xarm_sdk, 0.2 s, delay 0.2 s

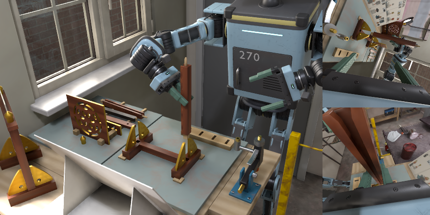R 619 -73 305, 0 83 -56, 100 -1 0, 26. L 473 123 309, 37 -84 -41, 16 -37 91, 110. Base. Camera 1465 419 824, -71 -50 -49, -56 83 -5
right.set_servo_cartesian([619.3, -73.2, 304.8, -179.5, -55.7, 89.2])
right.set_gripper_position(199)
left.set_servo_cartesian([473.1, 123.3, 309.1, 114.0, 0.0, 23.8])
left.set_gripper_position(850)
base.move(0.0, 0.0, 0.0)

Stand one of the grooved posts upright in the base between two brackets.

right.set_servo_cartesian([619.1, -72.5, 287.2, -179.5, -55.5, 89.2])
right.set_gripper_position(3)
left.set_servo_cartesian([473.0, 124.0, 308.8, 114.0, 0.0, 23.8])
base.move(0.0, 0.1, 0.0)
